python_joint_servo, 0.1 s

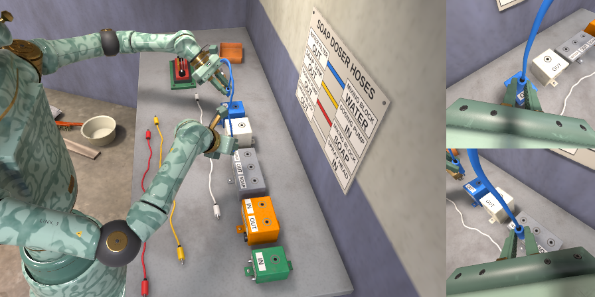R joints 76 19 -66 84 -148 71 -15, 645 2 1000, 55 45 -70, 76 -63 19, 16. L joints 74 50 -61 82 -114 58 -44, 674 279 1002, 62 -41 -67, -70 -67 -23, 16. Torso joints 314. Base. Camera 524 -644 1690, 10 68 -73, 99 -15 0
right.servo_j([1.326, 0.324, -1.143, 1.461, -2.587, 1.247, -0.256])
right.gripper.move(0.016)
left.servo_j([1.283, 0.881, -1.066, 1.423, -1.998, 1.004, -0.762])
left.gripper.move(0.016)
torso.move(0.314)
base.move(0.000, 0.000, 0.000)

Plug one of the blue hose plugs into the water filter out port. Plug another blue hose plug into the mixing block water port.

right.servo_j([1.229, 0.222, -1.046, 1.303, -2.631, 1.056, -0.130])
right.gripper.move(0.000)
left.servo_j([1.205, 0.834, -0.980, 1.338, -1.928, 0.881, -0.657])
left.gripper.move(0.000)
